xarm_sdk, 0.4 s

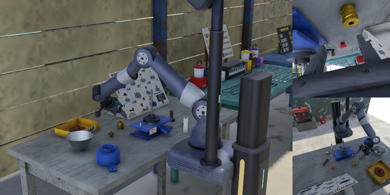R 613 -5 103, 6 -70 -71, 100 8 0, 59. Base. Camera -799 1441 817, 62 -73 -29, -77 -64 -1
arm.set_servo_cartesian([613.1, -5.4, 103.0, -179.6, 45.0, 95.1])
arm.set_gripper_position(459)
base.move(0.0, 0.0, 0.0)

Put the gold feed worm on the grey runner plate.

arm.set_servo_cartesian([641.6, 10.0, 77.8, -180.0, 45.0, 95.1])
base.move(0.1, 0.2, 0.0)
